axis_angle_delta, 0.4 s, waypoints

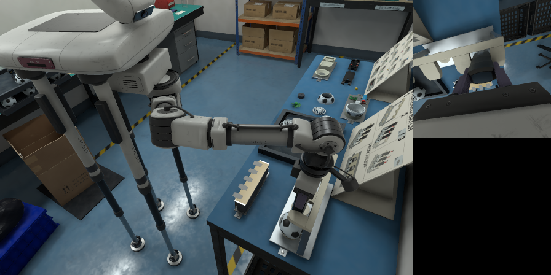R 756 -266 1031, -6 1 -100, -26 -97 0, 49. Base. Camera 689 -716 1631, -29 69 -66, 95 31 -10

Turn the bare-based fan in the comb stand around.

position: 0.3 0.0 0.1; rotation: 0.54 0.84 0.02 0.9; gripper: 3.5
base: 0.0 0.0 0.0
